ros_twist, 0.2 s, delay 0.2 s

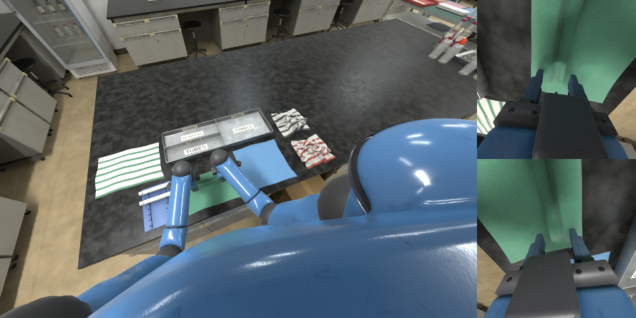R 478 -75 823, 12 0 -99, 99 -1 12, 51. L 480 79 823, 12 0 -99, -99 1 -12, 51. Base. Head -21 59. Camera 94 -24 1625, 48 -19 -86, -36 -93 0

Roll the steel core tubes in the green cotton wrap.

right_twist: {linear: {x: -0.010, y: 0.002, z: 0.000}, angular: {x: 0.03, y: 0.24, z: 0.00}}
right_gripper: {position: 0.062}
left_twist: {linear: {x: -0.010, y: 0.003, z: -0.001}, angular: {x: 0.00, y: 0.19, z: 0.00}}
left_gripper: {position: 0.062}
cmd_vel: {linear: {x: 0.000, y: 0.000}, angular: {z: 0.00}}
head: {pan: 0.00, tilt: 0.00}
